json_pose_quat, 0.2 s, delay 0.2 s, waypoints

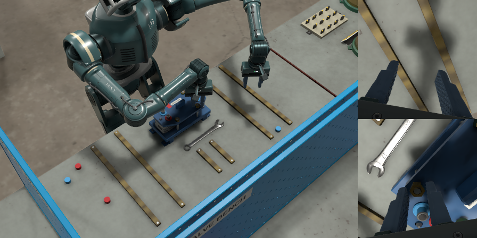R 359 103 954, 0 0 -100, -58 -81 0, 25. L 437 347 962, 0 0 -100, -62 -78 0, 52. Base. Camera 1197 -698 2364, -47 39 -80, 64 77 0
{"right": {"position": [0.359, 0.103, 0.954], "rotation": [0.002, -0.952, 0.307, -0.002], "gripper": 0.025}, "left": {"position": [0.437, 0.347, 0.962], "rotation": [0.001, -0.944, 0.331, -0.002], "gripper": 0.052}, "base": [0.000, 0.000, 0.000]}

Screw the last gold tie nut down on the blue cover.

{"right": {"position": [0.359, 0.103, 0.958], "rotation": [0.002, -0.991, -0.133, 0.000]}, "left": {"position": [0.438, 0.348, 0.962]}}
